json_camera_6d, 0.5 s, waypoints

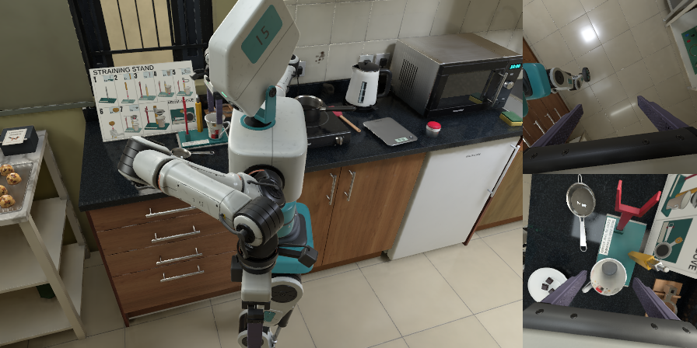R -200 -257 1654, -3 79 61, -39 -57 72, 108. L -11 276 747, -3 79 62, -2 62 -79, 128. Base. Camera 1850, 3 -79 -62
{"right": {"position": [-0.200, -0.257, 1.654], "rotation": [-0.922, 0.214, -0.324, -0.387, -0.572, 0.724], "gripper": 0.108}, "left": {"position": [-0.011, 0.276, 0.747], "rotation": [0.999, 0.037, 0.001, -0.023, 0.617, -0.787], "gripper": 0.128}, "base": [0.000, 0.000, 0.000]}

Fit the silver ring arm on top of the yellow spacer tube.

{"right": {"position": [-0.179, -0.327, 1.703], "rotation": [-0.916, 0.123, -0.381, -0.379, -0.577, 0.724], "gripper": 0.060}, "left": {"position": [-0.011, 0.276, 0.747], "rotation": [0.999, 0.037, 0.001, -0.023, 0.617, -0.787], "gripper": 0.128}, "base": [0.000, 0.000, 0.000]}
